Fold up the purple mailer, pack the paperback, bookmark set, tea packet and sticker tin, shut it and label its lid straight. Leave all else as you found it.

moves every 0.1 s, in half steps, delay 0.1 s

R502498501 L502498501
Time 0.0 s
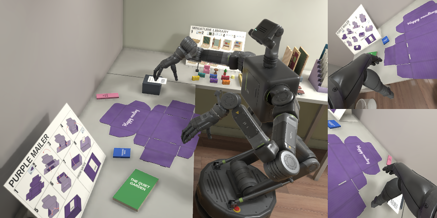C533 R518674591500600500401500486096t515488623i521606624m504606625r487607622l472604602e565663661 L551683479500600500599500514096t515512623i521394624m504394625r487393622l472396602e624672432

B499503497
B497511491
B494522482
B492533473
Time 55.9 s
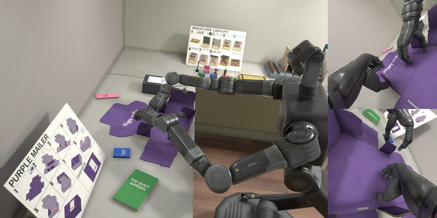C533 R512713552500600500436500423058t515510624i521584625m504583625r488584621l472586610e601671579 L495699523472588537554547430044t514483625i521424625m504424625r488424622l473422609e566686427

L519544554
L514546536
L507536519t502499499
hold
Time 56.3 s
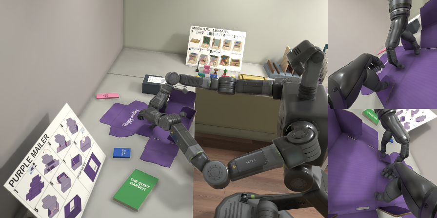C533 R512713553500600500436500423058t515510624i521584625m504583625r488584621l472586610e601671579 L498708532472588537554547430042t515482624i521424625m504424625r488424622l473422609e567690433

L500488497t502500500
L498464490
L493436478
L489420464
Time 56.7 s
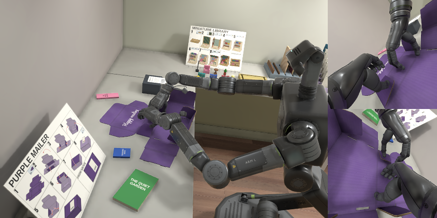C533 R512713553500600500436500423058t515510624i521584625m504583625r488584621l472586610e601671579 L498702530472588537554547430042t516482624i521424625m504424625r488424622l473422609e566688431

R506500502 L487418460t499501500
R507474501e501486508 L489428467
R514454493500506500500t500499500e509484524 L494456476494508500500
R526442483500516500500i500499500 L502478483489520504500
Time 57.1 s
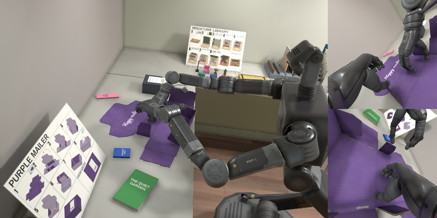C533 R512709552501600500435500424058t515511624i521585625m504584625r488584621l472586610e602670581 L495688523472589537552546428043t515482624i521424625m504424625r488424622l473422609e564680427

R542454473500528500500 L506496487483528504500
R550468464500536497500 L504504490480530504500
R556476461500538497500 L502504491480532504500
R555478458500540497500 L504506490482532505500
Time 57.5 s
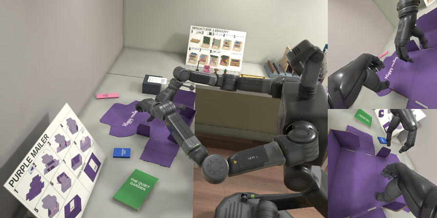C533 R522702546501600500420501440058t515510624i521584625m504584625r488584621l472586610e609672591 L496689520477592530535537414043t515482624i521424625m504424625r488424622l473422609e562675428

R554476460500540497500 L504504490482530505500
R555476458500540497500 L504504490480530504500
R556476461500538497500 L505504491480530504500
R554478460500538497500 L505504491483532504500
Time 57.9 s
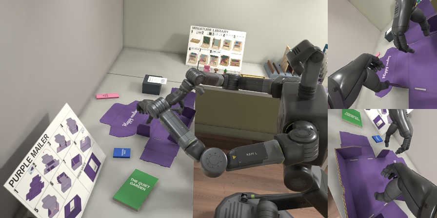C533 R533697538503600500407503465058t515510624i521584625m504584625r488584621l472586610e612673594 L496690518479595523514526404043t515482624i521424625m504424625r488424622l473422609e560671432

R554476460500540497500 L505504488483532504500
R554476460500540497500 L505504488482530505500
R554476460500540497500 L506506490480530504500
R554478460501538496500 L505504491480530504500
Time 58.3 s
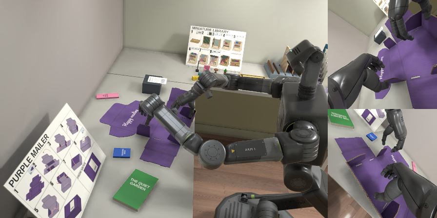C533 R544693530504600499400504492058t515510624i521584625m504584625r488584621l472586610e610672592 L497691516481597515491514401043t515482624i521424625m504424625r488424622l473422609e559666437

R545492467501532498500 L505504491480530504500
R531516477501522498500e491504486 L505504491480530504500
R512544489500512497500 L504504493486522504500
R494562500 L503500497493512502500
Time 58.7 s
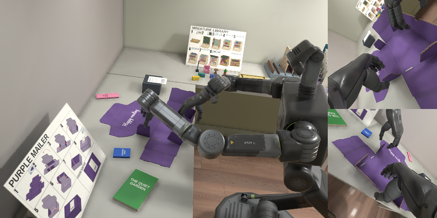C533 R550696525505600499401505509058t515510624i521584625m504584625r488584621l472586610e608673589 L497693514480598507472501404043t515482624i521424625m504424625r488424622l473422609e558661445

R481568507
R472564510 L503498500
R472554510
R476546509
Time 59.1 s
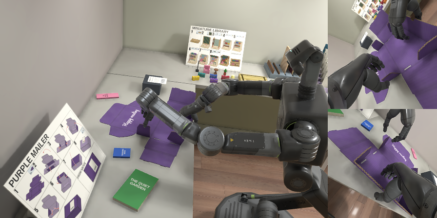C533 R545709526506600499401506510058t515510624i521584625m504584625r488584621l472586610e610679588 L497693513480598506470500405043t515482624i521424625m504424625r488424622l473422609e558660445

R486532504500500494500
R492516501499500486500
R492506501497500476500
R492506501498500466500m500501501
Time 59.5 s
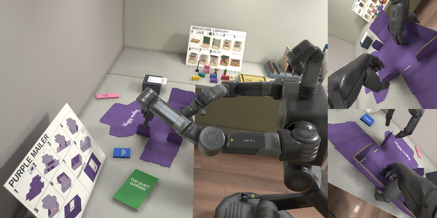C533 R542712527514599498401514509058t515509624i521582625m504583625r488584621l472586610e608679586 L498693514480598506470500405043t515482624i521424625m504424625r488424622l473422609e558660446

R494506500498500469500i500502501
Rt500501501m500503501
Ri500505501
Rm500504501
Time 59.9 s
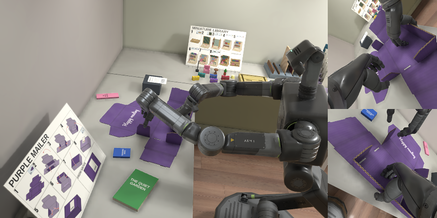C533 R541711527525597496404525509057t515509625i521580625m504582625r488584621l472586610e606677583 L497693513480598506470500405043t515482624i521424625m504424625r488424622l473422609e558660446

Ri501506501m500504501
Ri501507501m500505501
R506514500501500493500 Lr500501500l500502500
R503512500499500489500t501501500i501508501 L500506500t500495500i500504500m500505500r500505500l500506500
R502512501497500482500i501509500m500505501 L496516502r500505500
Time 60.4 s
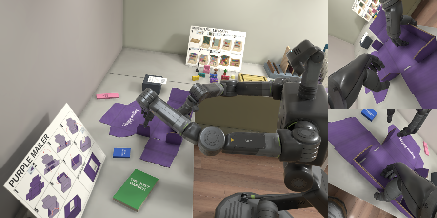C533 R541711527525597496404526509057t515510625i521581626m504583625r488584621l472586610e605677583 L497693513480598506470500405043t515482624i521425625m504424625r488424622l473423609e558660446

R502512501496500483500 L495526503i500504500r500506500l500506500
Ri501510500 L493528505t500497500i500504500m500505500r500506500l500505500
Rt500500499m500505501 L496526505t500497500i500504500r500506500l500505500
Ri501511500 L496522505t500497500i500504500m500504500r500506500l500505500
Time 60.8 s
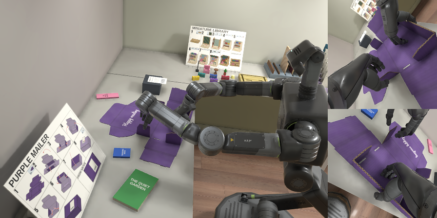C533 R541711527531595494405531509057t515510625i521581626m504583625r488584621l472586610e604676582 L496698514481598506470500405031t515477624i521430625m504431625r488432622l473431609e558662448

Ri501512499m500506501 L497516503t500496500i500504500m500505500r500506500l500505500
Lt499496500i500504500r500506500l500504500
Ri501513499 L500500500t499496500i500504500m500505500r500506500l500504500
Lt500496500i500504500m500505500r500506500l500504500
